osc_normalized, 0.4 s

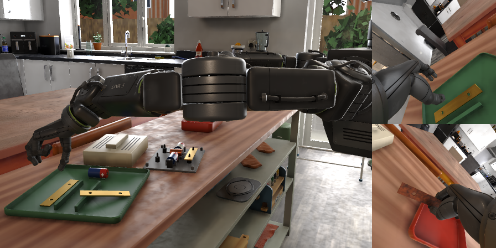R 659 -100 84, 1 0 -100, 96 27 1, 0, tips 13 41 101, 19 45 104, 3 40 102, -8 36 47, -18 35 43. L 567 551 75, 17 11 -98, -83 -51 -21, 43, tips 13 -12 105, 19 -67 105, 5 -67 105, -9 -34 56, -18 -32 50. Camera -144 932 346, 62 -75 -23, -76 -64 1

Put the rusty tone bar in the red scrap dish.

[0.153, -0.441, -0.083, 0.008, 0.008, -0.087, 1.00, 0.000, 0.000, 0.000, 0.000, 0.000, 0.000, 0.000, 0.000, 0.000, 0.000, 0.000, 0.000, 0.000, 0.000, 0.000, -0.002, 0.002, -0.002, 0.000, 0.000, 0.000, -0.05, 0.000, 0.000, 0.000, 0.000, 0.000, 0.000, 0.000, 0.000, 0.000, 0.000, 0.000, 0.000, 0.000, 0.000, 0.000]
